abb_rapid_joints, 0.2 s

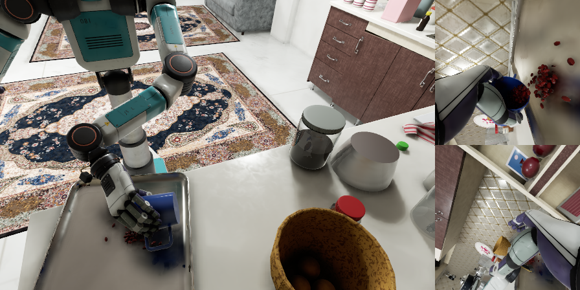R joints 0 42 15 123 -85 35 -121, 496 -232 305, 26 96 12, 97 -26 -4, 93, tips 15 -10 122, 21 103 119, 4 105 123, -13 105 119, -28 101 98. L joints 68 3 -82 65 1 -87 40, 691 20 80, 28 69 -66, -96 23 -17, 74, tips 17 -5 123, 21 -97 121, 4 -90 123, -13 -87 119, -28 -88 105. Torso joints 518. Camera 1016 37 595, -66 29 -69, 37 93 4
T_ROB_R: MoveAbsJ [-0.3,42.4,14.7,123.0,-85.4,34.9,-121.0], vmax, fine, tool0;
T_ROB_R: g_MoveTo 93.1;
T_ROB_R: Set_thumb [14.8,-9.7,122.0];
T_ROB_R: Set_index [21.3,103.4,119.1];
T_ROB_R: Set_middle [3.9,105.1,122.9];
T_ROB_R: Set_ring [-12.6,105.4,119.5];
T_ROB_R: Set_little [-28.4,101.5,98.4];
T_ROB_L: MoveAbsJ [67.9,3.1,-82.3,65.3,0.7,-87.1,40.0], vmax, fine, tool0;
T_ROB_L: g_MoveTo 73.8;
T_ROB_L: Set_thumb [16.6,-4.5,122.8];
T_ROB_L: Set_index [20.6,-96.6,121.0];
T_ROB_L: Set_middle [3.9,-90.0,123.2];
T_ROB_L: Set_ring [-12.6,-87.1,119.5];
T_ROB_L: Set_little [-27.9,-87.8,104.7];
Set_torso [517.9];

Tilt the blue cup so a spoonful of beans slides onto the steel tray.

T_ROB_R: MoveAbsJ [-0.3,42.4,14.7,123.1,-85.6,34.9,-120.8], vmax, fine, tool0;
T_ROB_L: MoveAbsJ [67.9,3.2,-82.3,65.4,0.7,-87.2,40.0], vmax, fine, tool0;
T_ROB_L: g_MoveTo 59.0;
T_ROB_L: Set_thumb [17.5,-44.6,112.8];
T_ROB_L: Set_index [20.5,-78.4,123.4];
T_ROB_L: Set_middle [3.9,-74.5,121.0];
T_ROB_L: Set_ring [-12.3,-82.6,119.5];
T_ROB_L: Set_little [-27.9,-87.8,104.8];
